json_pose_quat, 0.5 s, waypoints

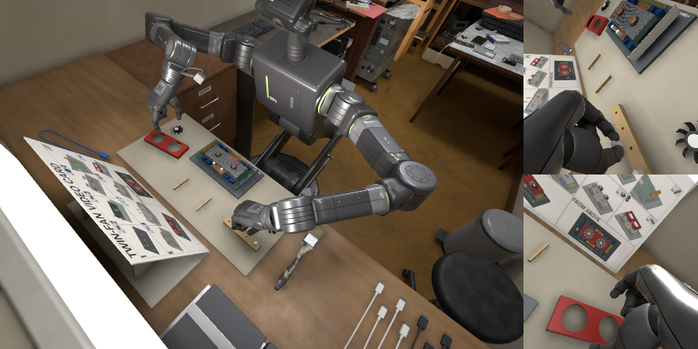R 479 -194 920, 0 1 -100, 100 0 0, 44, tips 15 6 124, 15 87 125, 6 44 74, -10 40 66, -21 39 60. L 554 235 865, 21 0 -98, 0 100 0, 0, tips 15 -35 124, 17 -55 126, 7 -43 70, -10 -40 62, -21 -39 56. Base. Camera 786 416 1531, -48 -33 -81, -66 75 9
{"right": {"position": [0.479, -0.194, 0.920], "rotation": [0.002, -0.706, -0.708, -0.004], "gripper": 0.044, "thumb": [0.015, 0.006, 0.124], "index": [0.015, 0.087, 0.125], "middle": [0.006, 0.044, 0.074], "ring": [-0.010, 0.040, 0.066], "little": [-0.021, 0.039, 0.060]}, "left": {"position": [0.554, 0.235, 0.865], "rotation": [0.106, -0.001, 0.994, -0.001], "gripper": 0.000, "thumb": [0.015, -0.035, 0.124], "index": [0.017, -0.055, 0.126], "middle": [0.007, -0.043, 0.070], "ring": [-0.010, -0.040, 0.062], "little": [-0.021, -0.039, 0.056]}, "base": [0.000, 0.000, 0.000]}

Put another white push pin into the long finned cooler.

{"right": {"position": [0.479, -0.195, 0.921], "gripper": 0.043, "thumb": [0.015, 0.007, 0.124]}, "left": {"position": [0.461, 0.112, 0.891], "rotation": [0.106, 0.000, 0.994, -0.001], "thumb": [0.015, -0.039, 0.124], "index": [0.017, -0.052, 0.125], "little": [-0.021, -0.039, 0.057]}}
